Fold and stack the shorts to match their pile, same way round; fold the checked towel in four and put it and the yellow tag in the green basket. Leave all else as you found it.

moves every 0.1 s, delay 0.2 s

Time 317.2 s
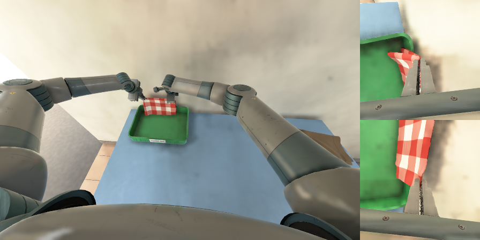C552 R486651415499587549507452587003e555576333 L432651420509587548507451587004e375564325 E505552

R502504499504500500500 L501503499505500500500
R501506497503500500500 L501506498
R501508496 L500508495502500499500
R500508493 L500508493
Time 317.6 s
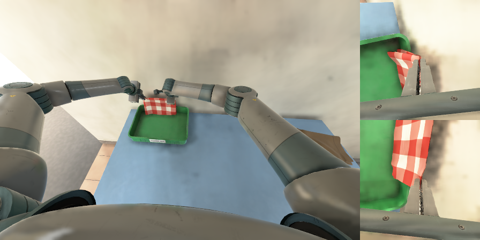C552 R486652416499584555507446584003e556578333 L433652421510584554507445584004e373566324 E505552

R500506490501500500500 L499505491501500500500
R500503486 L500502487
R500501483 L500501483
R500501480 L500501479e493500494
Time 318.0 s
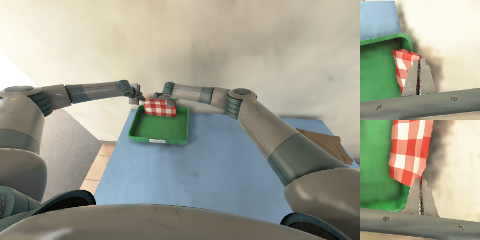C552 R486655415499583556507444583003e557580332 L432655419510583555507444583004e372568322 E505552

R500501478 L499501477
R500502477 L499502477
R499503477499500500500 L499503477
R499504477e502502500 L499504477499500500500
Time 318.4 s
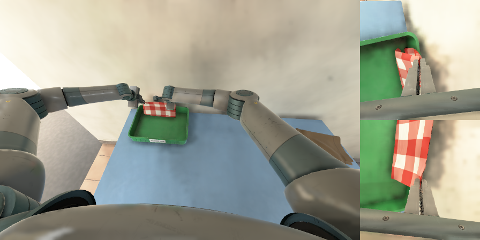C552 R485656409499583556507444582003e560581332 L432656413510583555507444582004e369568320 E505552

R499505476 L499505477
R499506476499500500500 L500506476498500500500
R500508475498500500500 L499507476
R500509476 L499508476498500500500e495502494
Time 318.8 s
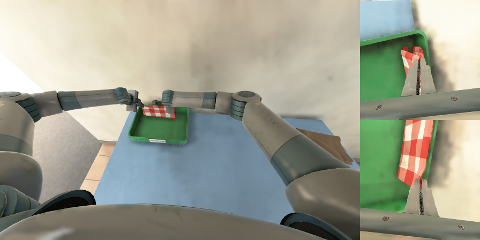C552 R485657402499583556507444583003e562582332 L431657407510583555507444583004e365569316 E505552

R499509476498500500500 L499509476e495502494
R499509477 L499510477
R499510478 L499510478499500500500e495510491
R499511479499500500500 L499511479e495515489
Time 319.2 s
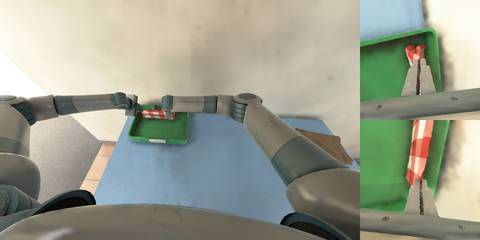C552 R484660394499584554507446584003e564584331 L431660399510584553507446584004e363570313 E505552

R500512480 L499511480499500500500e496515490
R500512481499500500500 L499513480
R500513481499500500500 L500513481e497513491
R500514482 L500514482e498517490
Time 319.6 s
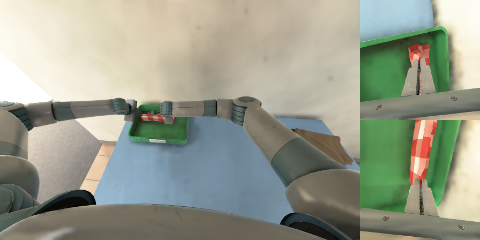C552 R483664387499585553507447585003e564588330 L430665391510585552507447585004e360574309 E505552

R499515482 L500514482499500501500e498517490
R499515483 L500515483e498518489
R499515484499500500500 L500514484e499518489
R500515484 L499515484e499517489
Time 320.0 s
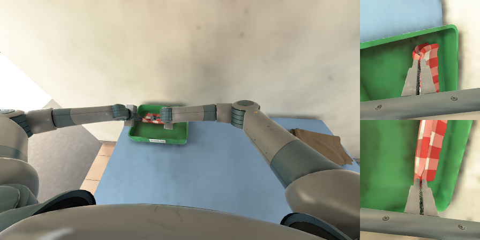C552 R483670381499585552507448585003e565591328 L429670385510585551507448585004e359578305 E505552

R500515485 L499515485e499517489
R500515486 L499515486e500517489
R500515487 L500515487500500500500e501516491
R500514487 L500515488499500500500e501514492
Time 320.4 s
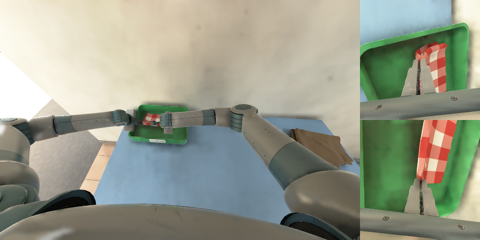C552 R483675376499586551507449586003e564595326 L429674381510586551508448585004e358584301 E505552

R500514488 L500514488e501513493
R500513489 L500513489e501513492
R500513490499500500500 L500512490e501513492
R500511491 L500512491e502513492
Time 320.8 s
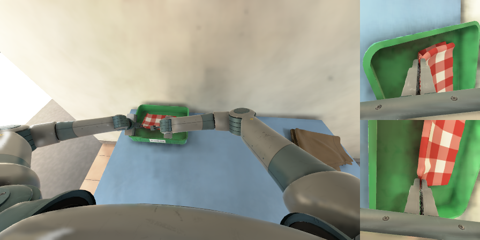C552 R482680372499586551507449586003e564599325 L429681376510586550508449586004e358589298 E505552

R500510493 L500510493e502512493
R500509493 L500509494e502512493
R501508494 L500508494e502511494
R501505496 Le502508496
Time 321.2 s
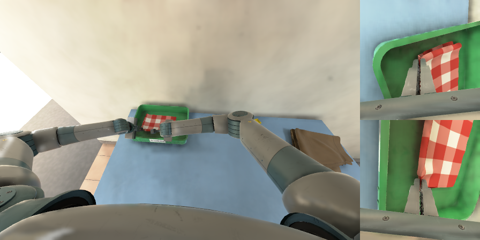C552 R482685369499586550507450586003e563601323 L428685373510586550508449586004e358593295 E505552

L501501497500500500500
hold
hold
hold
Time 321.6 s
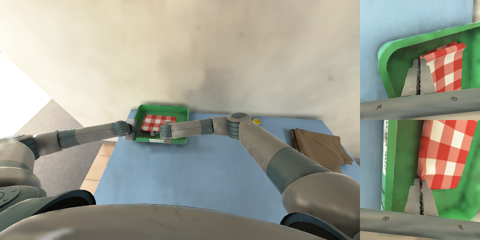C552 R482687368499586551507450586003e563603323 L428687372510586550508449586004e358596293 E505552

hold
R501499498500500500510 L501499499500500500510
R501499498500500500506 L501499499500500500506
hold
L501498499
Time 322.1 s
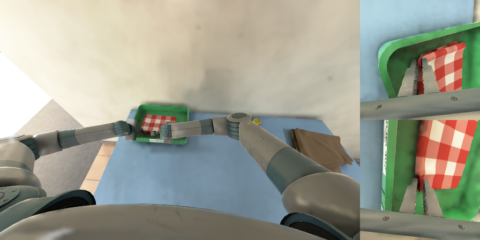C552 R482687367499586550507450586013e563603322 L428688372510586550508450586011e358596293 E505552

R501499499500500500510 L501498499500500500510
hold
R501498499
hold
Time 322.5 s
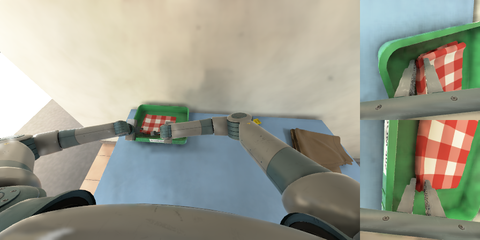C552 R482687367499586550507450586019e563603322 L428687372510586550508450586019e358596293 E505552

R500498499500500501510 L500499498500500500509
hold
R501499498 L500498498
R501497496 L501496497
R501495494 L501495495
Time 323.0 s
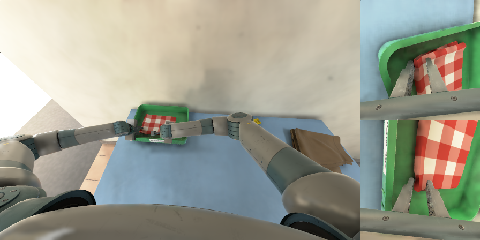C552 R482687367499586550507450586029e563603322 L428687372510586549508450586028e358596293 E505552

R500493493 L501493493
R500491491 L500491491
R500489490 L499488490
R500486489 L500486489
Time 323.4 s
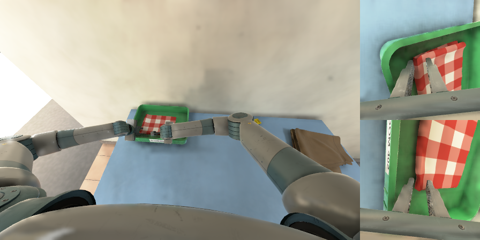C552 R482686366499586550508450586029e564603322 L428686371510586549508450586028e357595292 E505552

R500484489 L500484489
R500482489 L500482488
R501479488498500500500 L499479488498500501500
R501476488497500500500e502486507 L499476488497500501500
